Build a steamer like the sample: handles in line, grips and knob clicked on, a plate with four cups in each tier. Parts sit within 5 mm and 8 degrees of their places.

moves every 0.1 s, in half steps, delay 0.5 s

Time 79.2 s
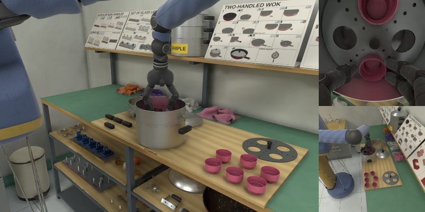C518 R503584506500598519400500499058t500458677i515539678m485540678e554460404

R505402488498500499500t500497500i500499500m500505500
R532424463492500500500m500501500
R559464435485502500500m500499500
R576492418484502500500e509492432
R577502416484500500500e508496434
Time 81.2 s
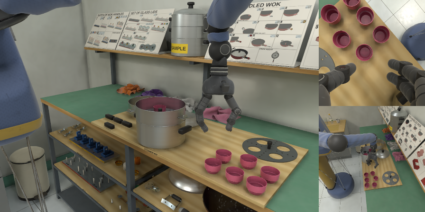C518 R555587450500599483400499499065t500455677i515543678m485543678e556452368

hold
hold
R498498501
R498510501
R496532501
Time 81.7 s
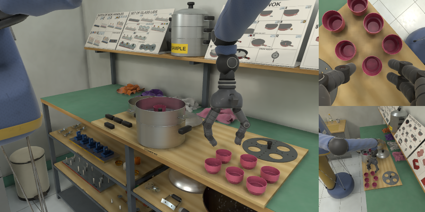C518 R560595444501598480400501499065t500455677i515543678m485543678e557457367

R496550501e505528519
R498554501500500500500
R498540501t500506500i500494500m500495500
R498516501500500500500
Rm500495500
Rt500506500i500494500m500495500
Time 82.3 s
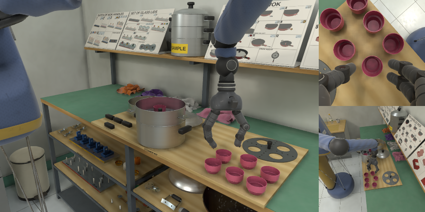C518 R559598444501598480400501499065t500455677i515543678m485543678e557459368

Rm500495500
Rt500503499i500497499m500498499
Rt500506498i500495499m500495499
Rt500508498i500494499m500495499
R498484499
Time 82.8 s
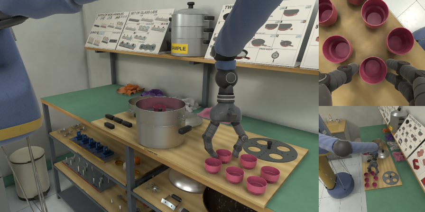C518 R560607444500598479400500499055t500460677i515538679m485539678e558463372

R496462499i500495499m500495499
R490436509502492499500t500505499m500496499
R479412522502480501500t500503499i500497499m500497499e491452496
R463402539502464501500t500502500m500498500e488442511
R448408553503450503500i500498500m500499500e487444528
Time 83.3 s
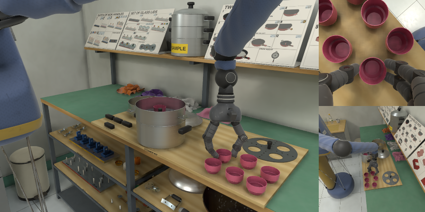C518 R560607444500598479400500499046t500465676i515534678m485535678e558463372

R440416561503444503500e486448535
R441418565504440501500m500498500e484448535
R439420566504438501500t500502499e482448540
R437424566502436501500i500499499m500499500e481450544
R430438574500432500500t500501500e478452559
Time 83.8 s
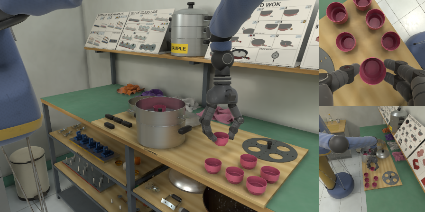C518 R556589449503598482401500484046t500465676i515533678m485535678e556453370

R424460582499426498500e478462574
R419478585499420496500t500504499i500497499m500497499e477472585
R421488585498420494500t500505499e475478587
R432500572498432494500i500496500e477488578
R451512550499452496500e484502558
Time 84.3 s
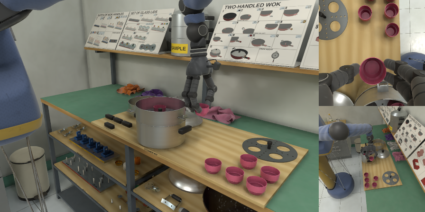C518 R540568466511599489427501432047t500465676i515534678m485535678e551437381

R472514528499472498500m500497500
R490506509
Rt500503499i500497499
Ri500498500m500498500
Rt500502500m500499500
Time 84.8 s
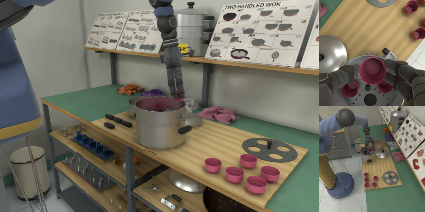C518 R520563489520598498488500401046t500465677i515533678m485535678e543428405

Ri500499500
R496500501
R497514503500498500500t500502500
R497530503t500501500
R497548503499498498500m500499500
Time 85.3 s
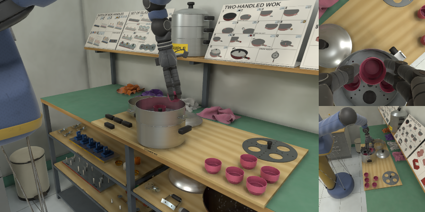C518 R517565492521598500501500400046t500465676i515533678m485535678e542428409

R497556503i500499500
R496554501
R496544499e509532510
R498532499e506522507
R495522497t500501500i500499500m500499500e507520502
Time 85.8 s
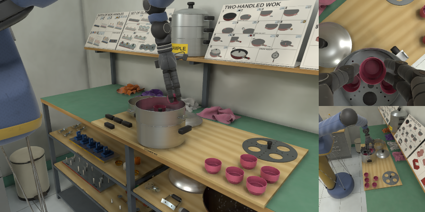C518 R517568493521598500502500400047t500465677i515534678m485535678e543431411

R496510499i500499500m500499500e508516498
Rt500499500i500501500m500501500e503504497
Rt500498500i500502500m500503500
Rt500496500i500504500m500504500
Rt500495500i500505500m500505500
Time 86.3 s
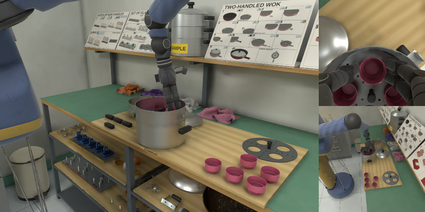C518 R517582493522598500502499400047t500465677i515534679m485535678e545439416

Rt500495500i500505500m500507500
Rm500507500
hold
Rm500504500
R496494501m500502500
